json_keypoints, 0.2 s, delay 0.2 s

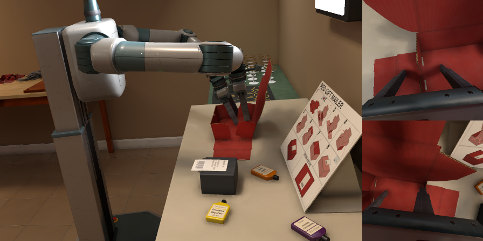R 621 -104 101, 16 -3 -99, -22 -98 0, 0. L 623 128 18, 37 -9 -93, -24 -97 0, 116. Base. Camera 321 -1438 632, 2 93 -36, 99 -6 -11
{"right": {"points": [602.6, -99.9, 219.4, 623.7, -94.0, 101.0, 619.3, -113.6, 101.0]}, "left": {"points": [578.7, 138.8, 129.4, 606.3, 61.9, 18.3, 638.9, 193.8, 18.2]}, "base": [0.0, 0.0, 0.000]}

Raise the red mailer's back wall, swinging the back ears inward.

{"right": {"points": [592.8, -97.8, 211.4, 613.2, -91.9, 92.9, 608.8, -111.4, 92.8]}, "left": {"points": [579.9, 138.7, 119.9, 607.9, 62.7, 8.1, 638.6, 195.4, 8.6]}, "base": [0.1, 0.0, 0.000]}
